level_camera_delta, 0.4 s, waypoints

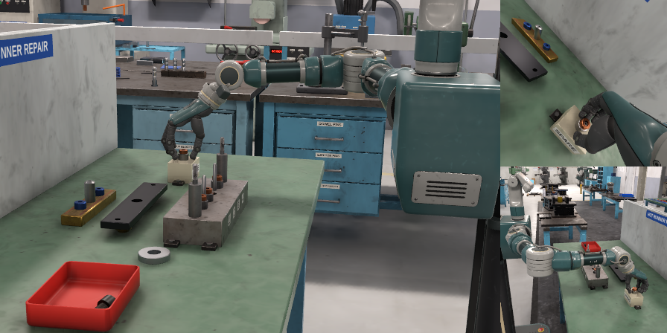R -152 385 1661, -2 100 1, -100 -2 -9, 28, tips 15 26 124, 21 68 125, 4 70 125, -12 71 122, -27 73 110. Base. Camera 450, 1 24 97, 100 -2 0

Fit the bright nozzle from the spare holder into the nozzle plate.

R500501500498501500498t500499500i500498499m500495500r500495500l500492500 B500500500
